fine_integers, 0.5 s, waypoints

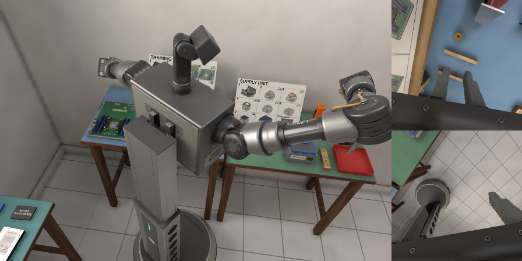R 400 -490 1321, 0 0 -100, 0 -100 0, 110. L 315 453 919, 12 7 -99, -74 -65 -14, 25. Base. Camera -523 -547 2129, 53 44 -73, 67 -74 4
40035,-48951,132103,-31388,-16,25,11000,31496,45255,91922,-27529,12498,-1153,2504,0,0,0

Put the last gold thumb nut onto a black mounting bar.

40025,-48941,132099,-31381,-16,30,11000,36577,42430,90087,-26556,13929,-1036,2504,9,7,9
